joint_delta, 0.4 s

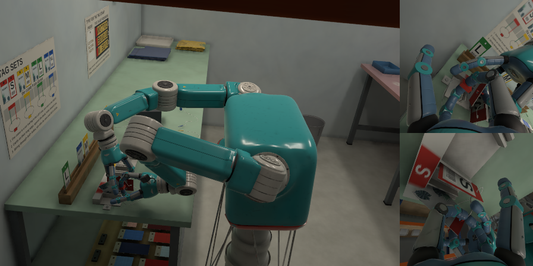R joints 98 12 -77 51 -62 92 64, 459 53 69, -40 15 -91, -91 7 41, 0, tips 0 -6 110, 75 0 122, 0 6 110, -76 0 121. L joints 111 22 -124 131 -160 109 148, 463 101 75, 98 1 -20, 20 -4 98, 1, tips 0 7 110, 76 0 122, 0 -7 110, -75 0 122. Torso joints 314. Base. Camera 224 1045 788, 0 -89 -46, -100 -4 8

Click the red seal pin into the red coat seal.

R500500500500500500500501t500510491i500500500m500485487r500500500 L499501499505499505502499t500489491i500500500m500516487r500500500 B500500500
